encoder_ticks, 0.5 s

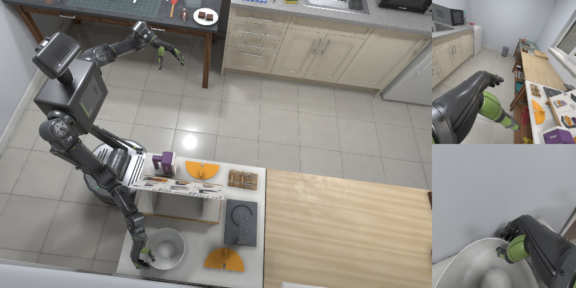R joints 35 11 38 66 -43 -54 106, 551 -632 865, 70 -29 -65, -48 -87 -13, 24, tips 15 28 124, 21 67 126, 4 67 125, -12 67 122, -27 69 109. L joints 35 60 11 134 70 -91 89, 425 269 1218, 41 -66 -63, -86 -51 -1, 96, tips 15 12 123, 21 -106 124, 4 -106 125, -13 -107 122, -28 -104 102. Torso joints 452. Base. Camera 767 -680 2295, -2 46 -89, 98 20 8
2445,2179,2486,2795,1564,1428,3254,24,15,28,124,21,67,126,4,67,125,-12,67,122,-27,69,109,2447,2726,2175,3577,2843,1011,3064,96,15,12,123,21,-106,124,4,-106,125,-13,-107,122,-28,-104,102,452,0,0,2048

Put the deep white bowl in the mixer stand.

2446,2179,2486,2795,1564,1427,3253,8,15,35,124,21,55,125,4,59,125,-12,57,122,-28,60,109,2447,2726,2175,3577,2842,1011,3064,96,15,12,123,21,-106,124,4,-106,125,-13,-107,122,-28,-104,102,452,0,0,2048
